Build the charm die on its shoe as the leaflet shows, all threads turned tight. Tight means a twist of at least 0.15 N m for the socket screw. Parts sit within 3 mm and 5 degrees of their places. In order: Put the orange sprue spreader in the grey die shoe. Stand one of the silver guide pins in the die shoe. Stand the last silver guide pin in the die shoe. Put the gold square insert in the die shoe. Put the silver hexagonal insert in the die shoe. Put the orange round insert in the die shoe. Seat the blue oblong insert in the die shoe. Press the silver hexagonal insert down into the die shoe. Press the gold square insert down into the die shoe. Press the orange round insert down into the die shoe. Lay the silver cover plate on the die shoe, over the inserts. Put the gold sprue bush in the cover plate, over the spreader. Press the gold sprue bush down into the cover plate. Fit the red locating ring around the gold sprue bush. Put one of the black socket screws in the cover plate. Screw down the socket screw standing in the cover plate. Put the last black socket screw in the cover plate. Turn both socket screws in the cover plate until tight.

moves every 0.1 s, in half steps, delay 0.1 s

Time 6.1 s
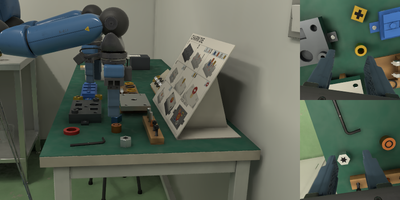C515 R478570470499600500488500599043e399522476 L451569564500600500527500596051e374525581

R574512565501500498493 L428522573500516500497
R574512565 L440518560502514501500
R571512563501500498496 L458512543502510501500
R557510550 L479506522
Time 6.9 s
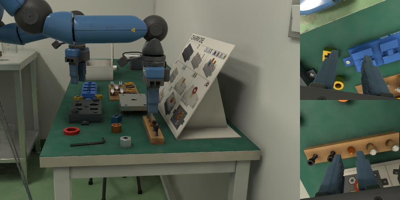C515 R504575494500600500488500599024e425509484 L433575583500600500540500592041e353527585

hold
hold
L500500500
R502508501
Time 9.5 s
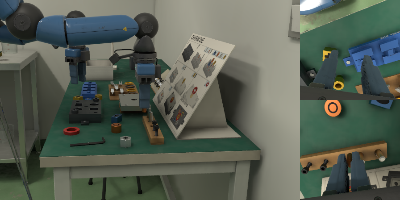C515 R496573500501600500488500599010e416514486 L433575582500600500540500592041e353527585

R414502558
R413502560
R411502559
R413502557
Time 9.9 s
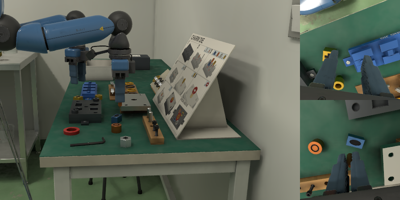C515 R477573513501600500488500599010e400521488 L433575583500600500540500592041e353527585

R413502557
R415502557
R421504553
R444520538
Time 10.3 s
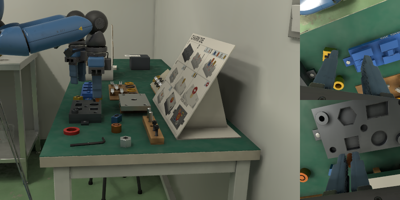C515 R457573525501600500488500599010e387525487 L433575582500600500540500592041e353527585

R470534520
R490524507
hold
R500500500
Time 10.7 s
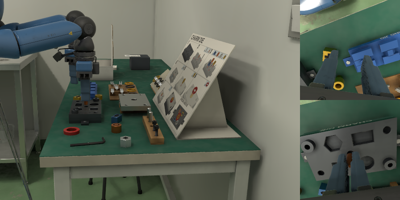C515 R449578531500600500488500599010e383526486 L433575583500600500540500592041e353527585

hold
hold
R499504502
R499508502
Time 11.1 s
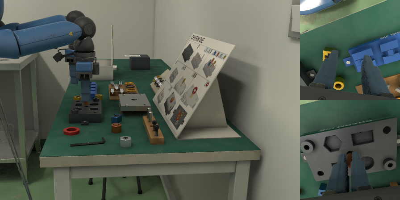C515 R449578531500600500488500599010e383526486 L433575582500600500540500592041e353527585

R500510500
R500512500
R500518500
R500520500
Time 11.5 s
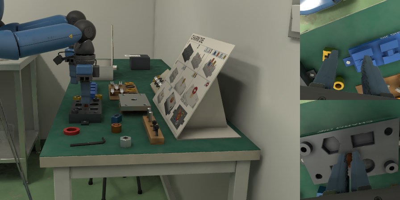C515 R449581531500600500488500599010e383526486 L433575582500600500540500592041e353527585

R500512500
hold
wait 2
R500504500500500500510
R500504500500500500508
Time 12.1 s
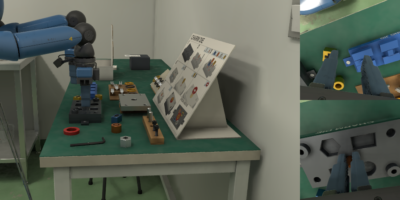C515 R449583531500600500488500599010e383526486 L433575582500600500540500592041e353527585

hold
hold
hold
R500500500
R498486499
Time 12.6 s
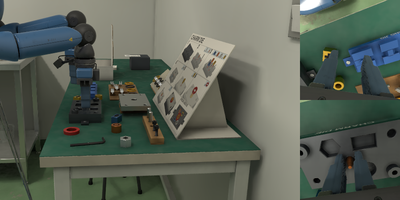C515 R449583531500600500488500599018e383526486 L433575583500600500540500592041e353527585

R498466499
R514450495
R538444489
R564456481
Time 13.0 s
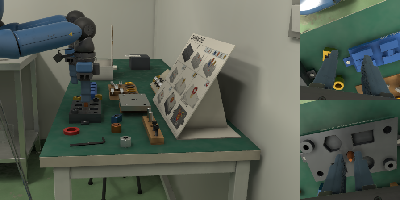C515 R449579531500600500488500599018e383526487 L433575582500600500540500592041e353527585

R585480473
R595494469500500500503
R598498468
R597498467498500499504
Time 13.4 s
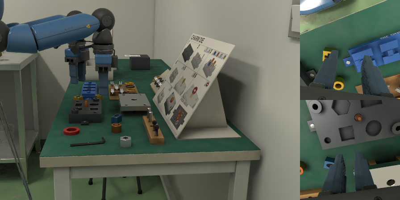C515 R467571525500600501488499599018e396522490 L433575583500600500540500592041e353527585

R595498469
R595498469498500499504
R594498470
R579504474
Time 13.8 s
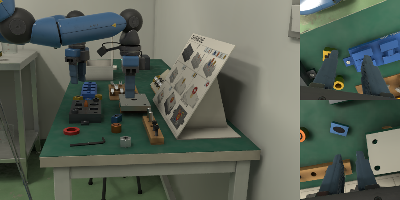C515 R489571518500600500488500599023e413515493 L433574582500600500540500592041e353527585

R556514482501500498500
R529514492
R510506497
hold
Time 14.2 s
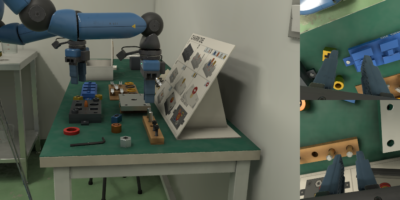C515 R502573514500600500488500599023e425507493 L433575582500600500540500592041e353527585

hold
hold
R499514502
R498528499
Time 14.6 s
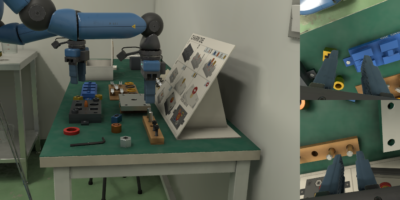C515 R502573514500600500488500599023e425507493 L433575583500600500540500592041e353527585

R498536499
R500538500
R499530502
R500520500
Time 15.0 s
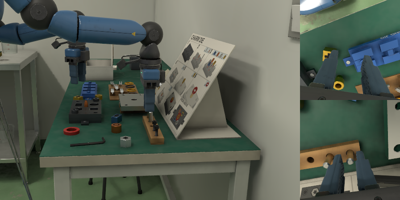C515 R502581514500600500488500599023e426506493 L433575582500600500540500592041e353527585

R500510500
hold
hold
R498500499500500500477
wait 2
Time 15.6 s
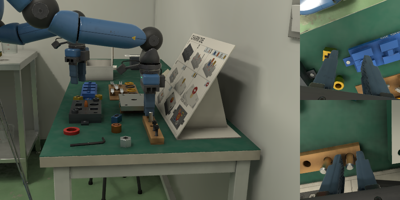C515 R502584514500600500488500599023e427505493 L433575582500600500540500592041e353527585

hold
hold
hold
R499486502
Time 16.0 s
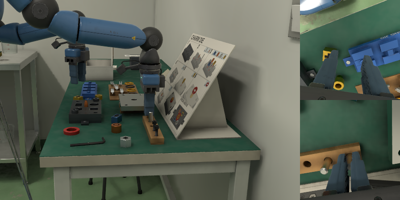C515 R502584514501600500488500599010e427506493 L433575582500600500540500592041e353527585

R499462502
R486444509
R459438522
R432452534
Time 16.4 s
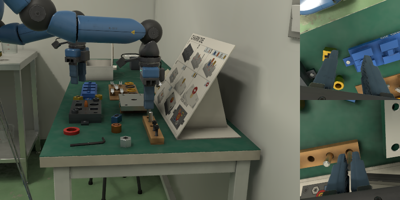C515 R501577515501600500488500599010e424508493 L433575582500600500540500592041e353527585

R412476544
R405496551
R402502552
R403502550
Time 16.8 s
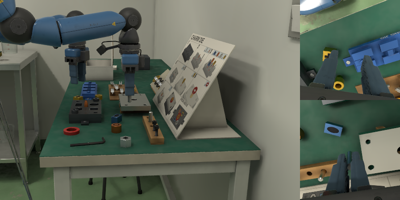C515 R483570524501600500488500599010e409517494 L433575583500600500540500592041e353527585

R403502550
R403500553
R403500553
R403500550
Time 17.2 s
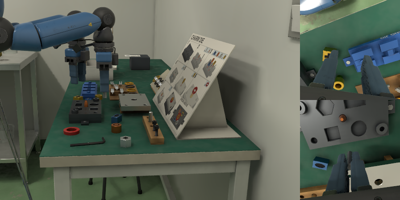C515 R462570535501600500488500599010e394522493 L433575582500600500540500592041e353527585

R405502551
R421512543
R451528526
R476530512
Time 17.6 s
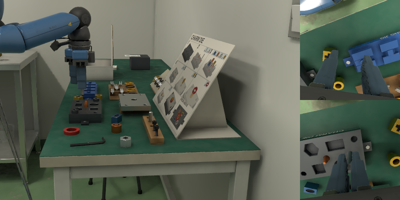C515 R442572545501600500488500599010e384525491 L433575583500600500540500592041e353527585

R492516504
hold
hold
R500500500
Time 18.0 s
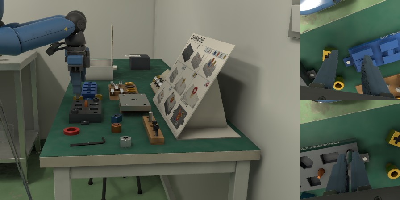C515 R439576547500600500488500599010e382525490 L433575582500600500540500592041e353527585

R500502500
R500506500
R500510500
R500512500
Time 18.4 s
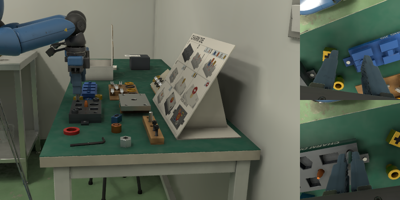C515 R439576547501600500488500599010e382525490 L433575583500600500540500592041e353527585

R500514500
R500518500
R500518500
hold
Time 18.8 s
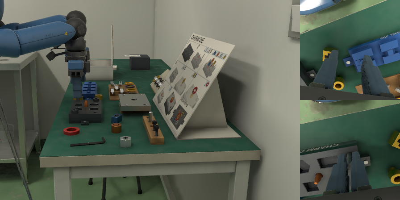C515 R439580547500600500488500599010e382525490 L433575582500600500540500592041e353527585

hold
hold
R500504500500500500510
R500504500500500500508
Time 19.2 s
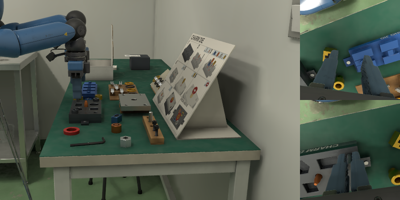C515 R439580547501600500488500599010e382525490 L433575582500600500540500592041e353527585

hold
hold
hold
hold
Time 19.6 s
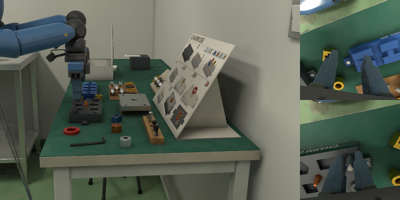C515 R439581547501600500488500599018e382525490 L433575582500600500540500592041e353527585

R500496500
R498476499
R502454497
R521442486
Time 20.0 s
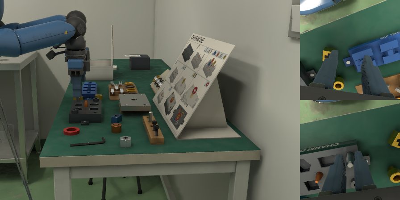C515 R439579547501600500488500599018e382525490 L433575583500600500540500592041e353527585

R543440472
R564462458
R579488447500500500503
R586500442
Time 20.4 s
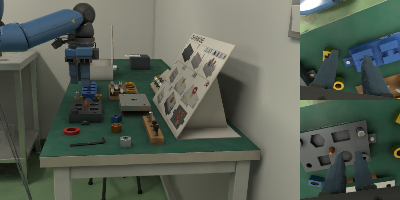C515 R447568541501600501488500599018e386524491 L433574583500600500540500592041e353527585

R589500441
R586498442
R586498442498500499504
R586500442
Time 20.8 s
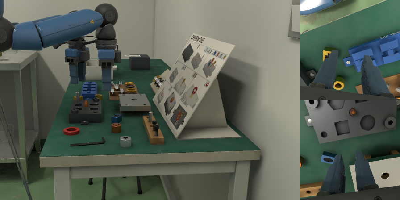C515 R469568527500600501487499599022e396522492 L433575582500600500540500592041e353527585

R586500442
R586498445
R587498443
R585502443
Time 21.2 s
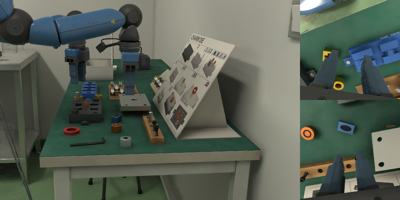C515 R488568514500600500487500599022e410517491 L433575582500600500540500592041e353527585

R578508446
R553522462
R526534482
R508526496
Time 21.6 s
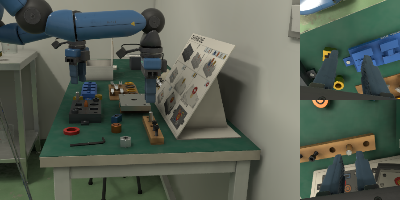C515 R503571504500600500488500599022e424509489 L433575582500600500540500592041e353527585

hold
hold
hold
hold
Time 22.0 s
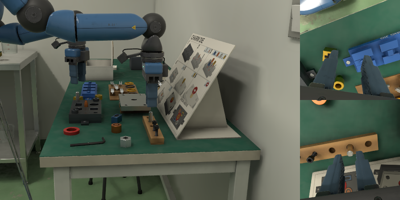C515 R503573504501600500488500599022e425508489 L433575583500600500540500592041e353527585

R499514502
R499528502
R500536500
R498538499
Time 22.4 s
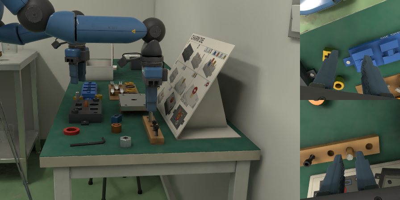C515 R503577504501600500488500599022e425508489 L433575582500600500540500592041e353527585

R498532499
R500520500
R500508500
hold
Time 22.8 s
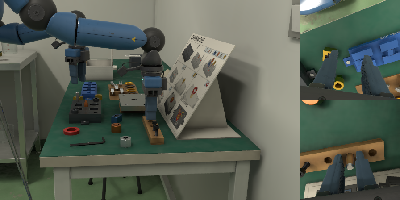C515 R503584504500600500488500599022e426507489 L433575582500600500540500592041e353527585

hold
R500500500500500500478
hold
hold
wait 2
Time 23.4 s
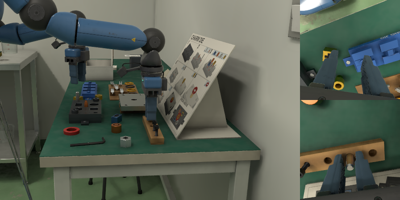C515 R503584504501600500488500599014e426506489 L433575582500600500540500592041e353527585

hold
R500486500 L501504488
R500466500 L505514466
R484454505 L508520449
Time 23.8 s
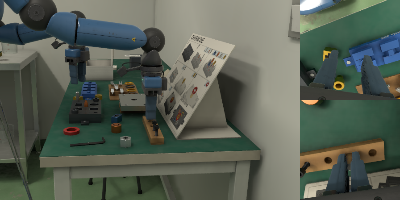C515 R503583504501600500488500599010e426507489 L433575582500600500540500592041e353527585

R454452511 L507522443
R427464518 L504516458
R409482522 L502506481
R399496525 L500500497
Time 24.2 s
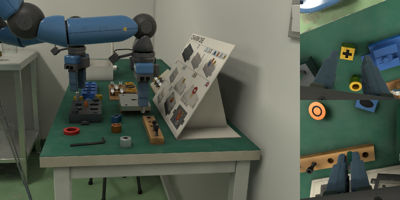C515 R495573506501600500488500599010e416514488 L435579571500600501540499592041e356527585

R398502526
R401502526
R402502524
R417508521
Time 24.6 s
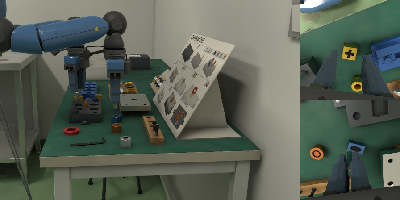C515 R473573512501600500488500599010e397523487 L434580571500600500540500592041e356527585

R443516513
R470516507
R489508504
hold
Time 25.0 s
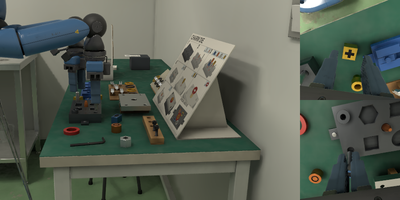C515 R459575515501600500488500599010e386525484 L434579571500600500540500592041e356527585

hold
hold
R498504499
R498508499
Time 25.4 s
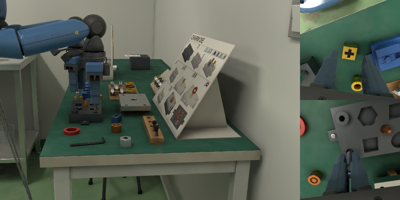C515 R459576515501600500488500599010e386525484 L435580571500600500540500592041e356527585

R498510499
R500512500
R500516500
R500520500
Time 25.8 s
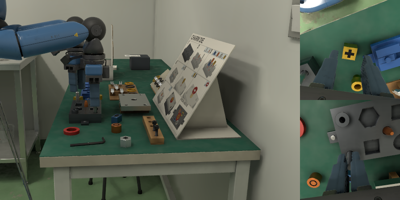C515 R459578515501600500488500599010e385525484 L434580571500600500540500592041e356527585

hold
hold
R500502500 L500520497
L500538497
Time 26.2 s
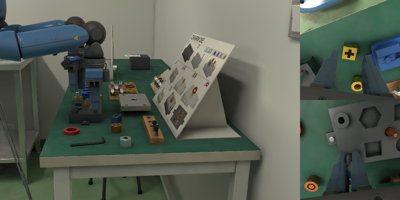C515 R459581515501600500488500599010e385525484 L434580571500600500540500592041e356527585

L500538500
L500528500
L500514500
hold
